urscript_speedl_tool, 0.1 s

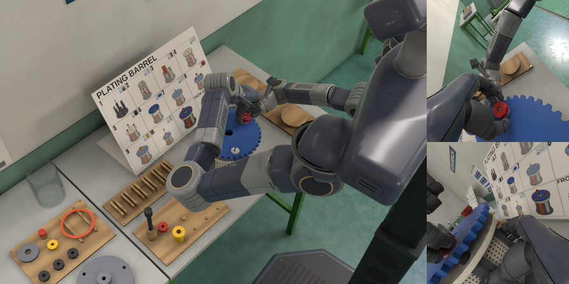R 82 1246 1016, -25 14 -96, -97 0 25, 87, tips 15 -8 124, 20 94 126, 4 94 126, -13 94 122, -28 91 108. L 120 1152 1009, 0 100 0, -65 0 -76, 33, tips 16 -23 124, 23 -70 126, 6 -70 125, -10 -40 66, -21 -39 59. Base. Camera 1331, 2 78 62, 100 -2 0

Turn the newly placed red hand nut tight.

speedl(in_tool([0.000, 0.000, 0.000, 0.00, 0.00, 0.00]), a=5) # right
rq_move(64) # right
set_thumb([0.000, 0.000, 0.000]) # right
set_index([0.000, 0.000, 0.000]) # right
set_middle([0.000, 0.000, 0.000]) # right
set_ring([0.000, 0.000, 0.000]) # right
set_little([0.000, 0.000, 0.000]) # right
speedl(in_tool([0.000, 0.000, 0.000, 0.00, -0.02, -0.10]), a=5) # left
rq_move(233) # left
set_thumb([-0.005, -0.011, 0.000]) # left
set_index([0.001, -0.010, 0.001]) # left
set_middle([0.000, -0.011, 0.001]) # left
set_ring([0.000, 0.000, 0.000]) # left
set_little([0.000, 0.000, 0.000]) # left
set_base([0.000, 0.000, 0.00])
